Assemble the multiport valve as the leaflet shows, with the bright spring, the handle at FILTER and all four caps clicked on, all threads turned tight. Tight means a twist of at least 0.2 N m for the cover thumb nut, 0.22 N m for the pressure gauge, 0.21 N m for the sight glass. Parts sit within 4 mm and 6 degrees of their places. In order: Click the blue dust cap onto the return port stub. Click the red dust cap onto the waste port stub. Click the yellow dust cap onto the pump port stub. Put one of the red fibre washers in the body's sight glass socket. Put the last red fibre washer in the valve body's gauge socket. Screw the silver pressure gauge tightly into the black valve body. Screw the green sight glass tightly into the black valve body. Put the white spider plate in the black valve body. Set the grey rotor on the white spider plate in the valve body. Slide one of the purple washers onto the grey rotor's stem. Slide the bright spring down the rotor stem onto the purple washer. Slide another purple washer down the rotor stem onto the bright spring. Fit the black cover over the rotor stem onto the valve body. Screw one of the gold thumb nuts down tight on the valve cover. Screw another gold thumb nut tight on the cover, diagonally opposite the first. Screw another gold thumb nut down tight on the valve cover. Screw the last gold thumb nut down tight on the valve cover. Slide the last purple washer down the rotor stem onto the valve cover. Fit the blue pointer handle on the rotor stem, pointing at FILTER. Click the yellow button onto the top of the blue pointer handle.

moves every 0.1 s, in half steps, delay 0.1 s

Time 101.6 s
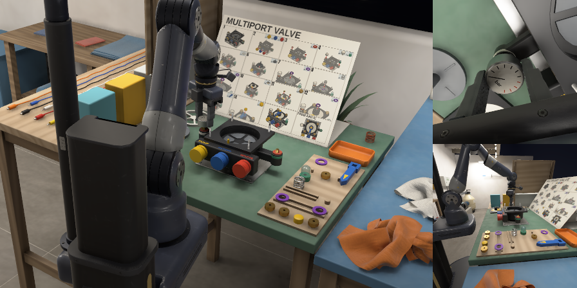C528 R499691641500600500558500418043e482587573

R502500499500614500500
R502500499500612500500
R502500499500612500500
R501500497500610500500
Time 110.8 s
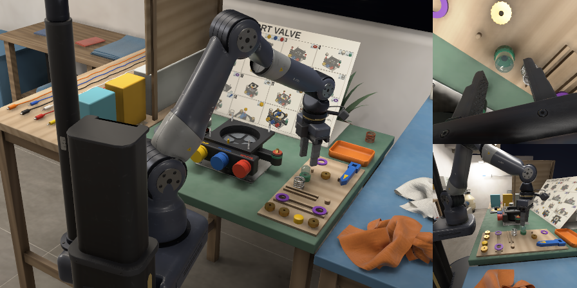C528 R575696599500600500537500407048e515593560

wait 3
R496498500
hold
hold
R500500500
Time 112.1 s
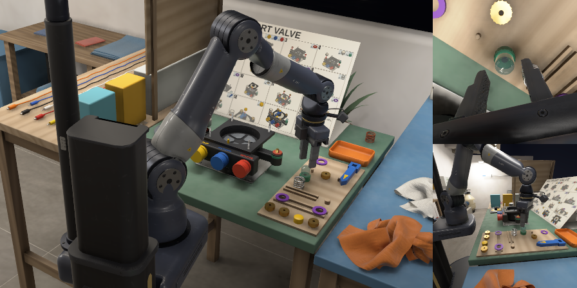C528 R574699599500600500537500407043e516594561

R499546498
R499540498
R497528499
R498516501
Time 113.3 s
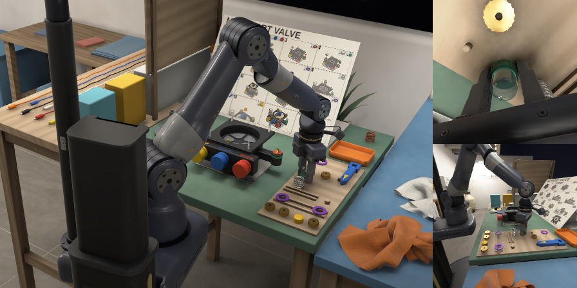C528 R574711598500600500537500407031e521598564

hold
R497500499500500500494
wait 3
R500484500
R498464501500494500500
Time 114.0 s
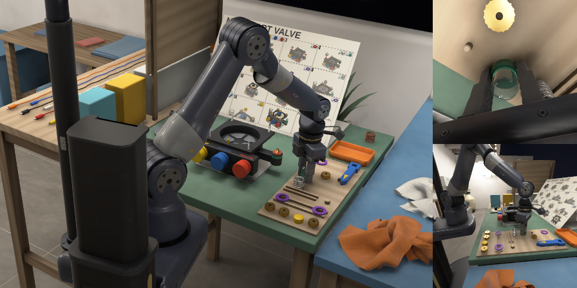C528 R574711598500600500537500407030e521598564

R496446501500468500500
R490438502500440500500
R485444506500424500500
R481456507500416500500
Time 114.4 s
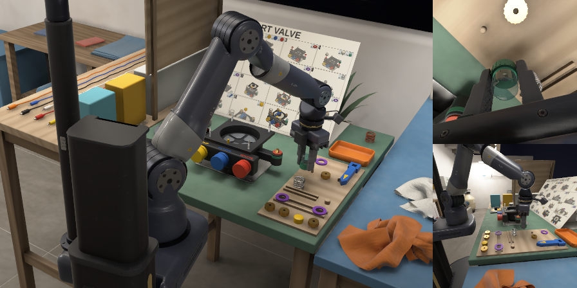C528 R573700599500600500564500423030e516594561

R480468509498414501500
R477474508498412501500
R477480508500414500500
R477482508500414500500
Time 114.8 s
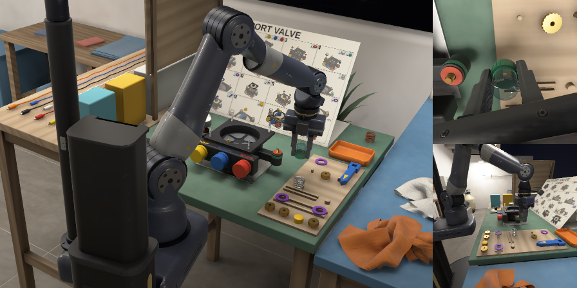C528 R568693601500600500597500478030e511591560

R478484510500414500500
R478484510500414500500
R478482510500412500500
R477482508501412502500
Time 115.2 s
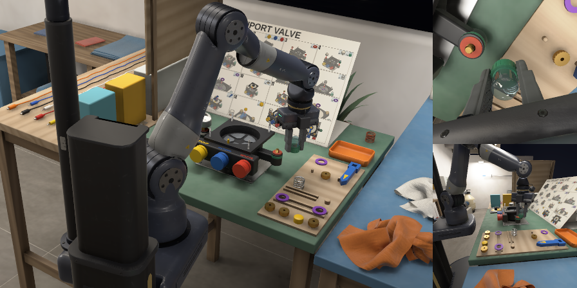C528 R564690604500600500591500542030e507589559

R477484508501414502500
R476484509500414500500
R476484511500412500500
R478484510500414500500
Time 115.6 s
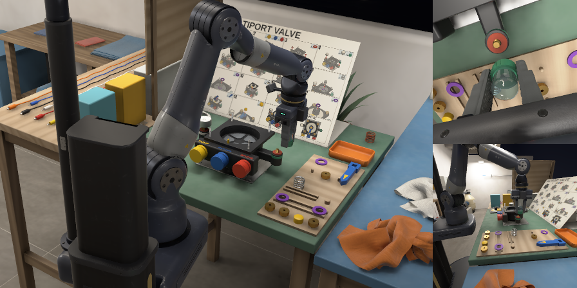C528 R559686606500600500547500588030e504587559

R479488508502412499500
R481494507502412499500
R483500506500422500500
R487508505500434500500
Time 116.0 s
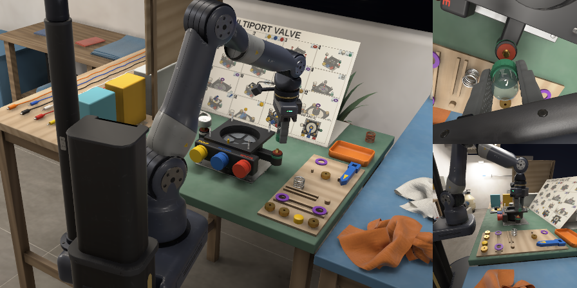C528 R555684608500600500483500599030e501586558

R492516503500450500500
R496522501500468500500
R499522498500484500500
R499520498
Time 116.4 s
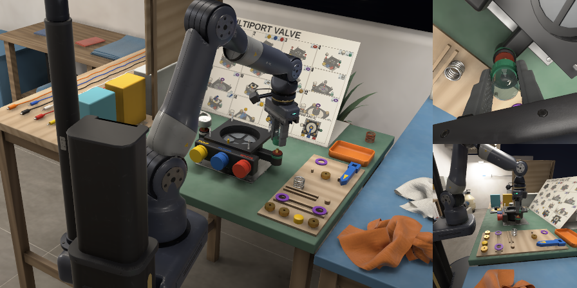C528 R553688608500600500453500588030e501586559

R499512498
hold
hold
hold
R500506500
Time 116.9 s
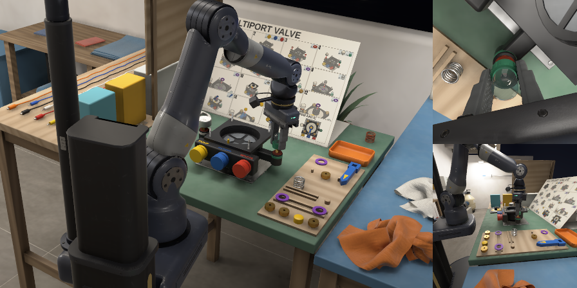C528 R553691608500600500452500588030e502587560

R500512500
R500516500
R499512498
R499508498
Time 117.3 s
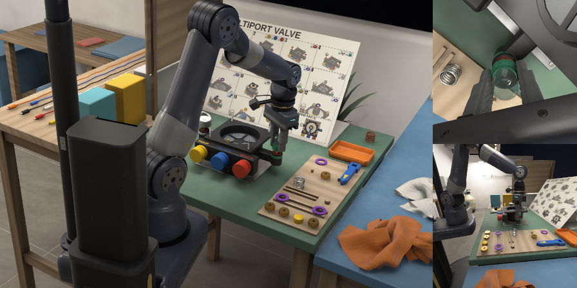C528 R553693608500600500452500588030e503587561

hold
hold
R499500498500548500490
R499500498500594500500
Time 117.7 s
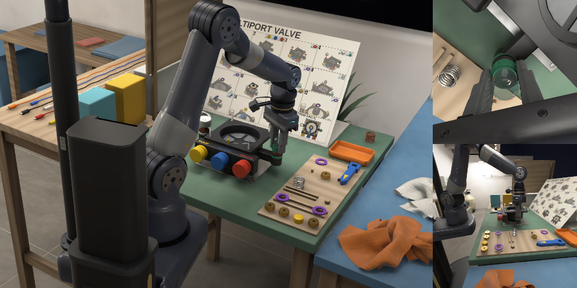C528 R553694608500600500456500590030e503587561

R499500498500610500500
R499500498500610500500
R499500498500612500500
R500500500500612500500
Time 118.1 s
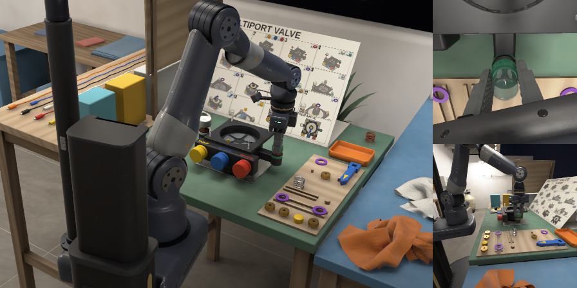C528 R553694608500600500536500593030e503587561

R500500500500614500500
R500500500500610500500
R500500500500612500500
R500500500500612500500
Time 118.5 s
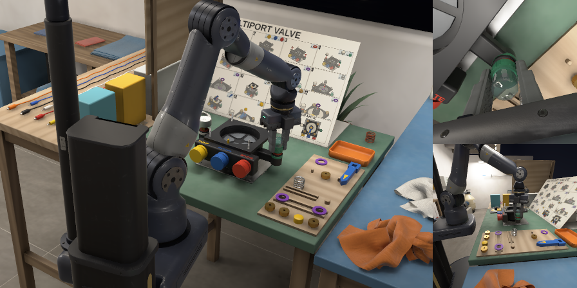C528 R553694608500600500594500535030e503587561

R500500500500612500500
R500500500500610500500
R500500500500612500500
R500500500500612500500
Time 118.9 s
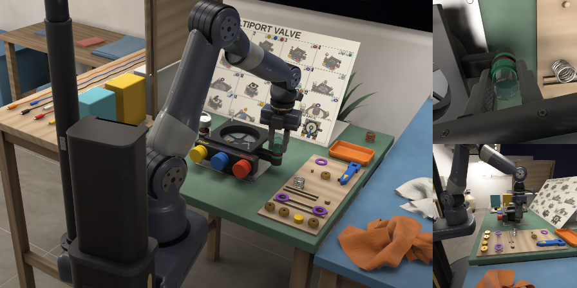C528 R553694608500600500588500453030e503587561

R500500500500610500500
R502500499500612500500
R502500499500614500500
R502500499500614500500
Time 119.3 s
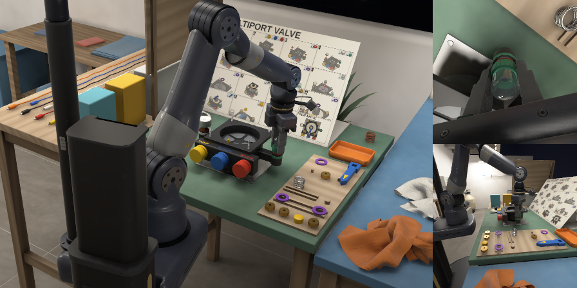C528 R553694608500600500524500403030e503588561

R500500500500612500500
R500500500500612500500
R499500498500612500500
R501500497500612500500
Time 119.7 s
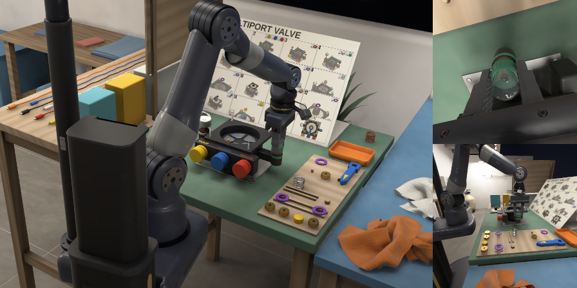C528 R553694608500600500443500418030e503588561

R501500497500612500500
R499500498500610500500
R499500498500612500500
R499500498500610500500
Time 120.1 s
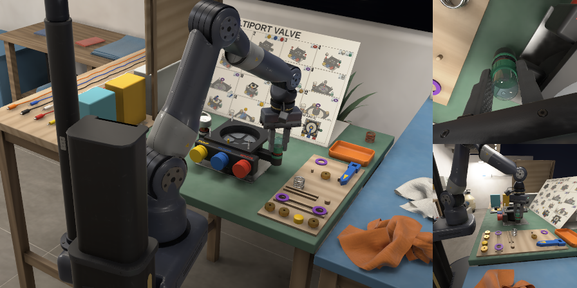C528 R553694608500600500401500489030e503588561

R499500498500596500500
R499500498500580500500
R499500498500548500500
R499500498500516500500
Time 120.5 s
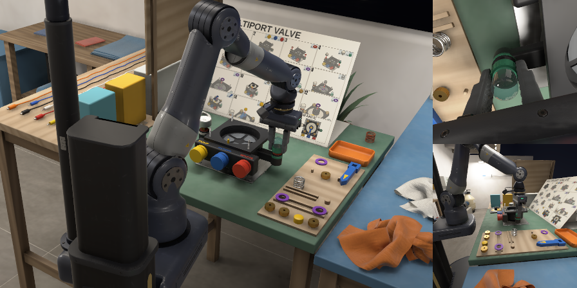C528 R553694608500600500415500552030e503588561

hold
hold
R499500498500500500510
R499500498500500500508
hold
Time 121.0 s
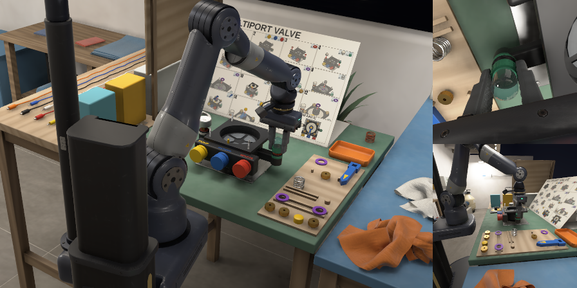C528 R553694608500600500416500555031e503587561

R500500500
R500500500500492500500
R500498500500452500500
R500496500500410500500
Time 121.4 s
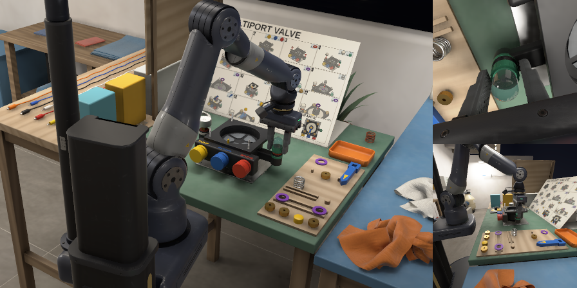C528 R553694608500600500415500553038e503588562

R500496500500392500500
R499498498500390500500
R499500498500388500500
R499500498500386500500
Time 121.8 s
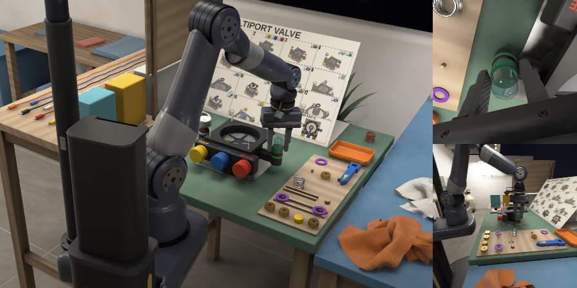C528 R553694608500600500402500482038e503588561

R500500500500388500500
R500498500501390502500
R499498498501390502500
R501500497500386500500
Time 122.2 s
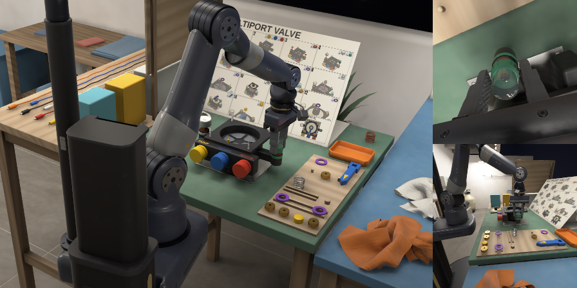C528 R553694608500600500449500414038e503588562

R499500498500386500500
R500500500500388500500
R500498500500388500500
R500498500500388500500
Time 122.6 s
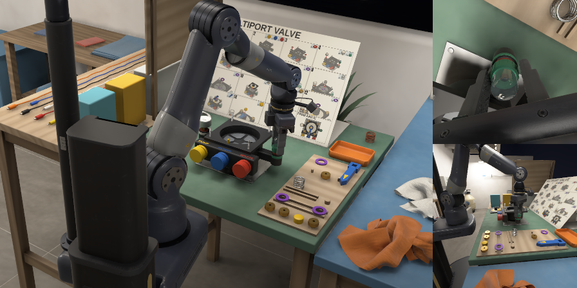C528 R553694608500600500531500405038e503588562

R499498498500388500500
R499500498500388500500
R499500498500388500500
R500500500500386500500
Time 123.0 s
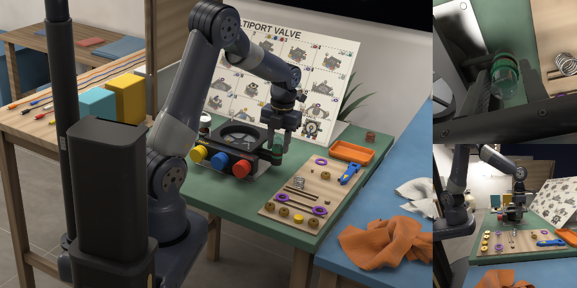C528 R553694608500600500591500459038e503588561

R500498500500388500500
R499498498500390500500
R499500498500388500500
R499500498500388500500
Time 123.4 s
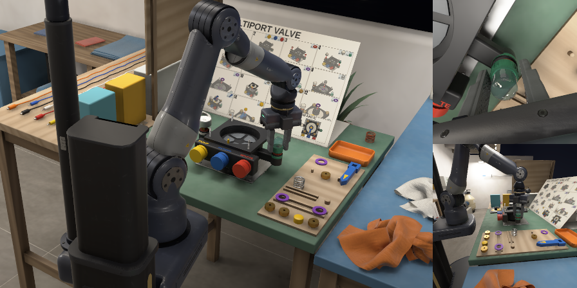C528 R553694608500600500591500542038e503588561

R500500500500388500500
R500498500500390500500
R499498498500388500500
R499498498500390500500
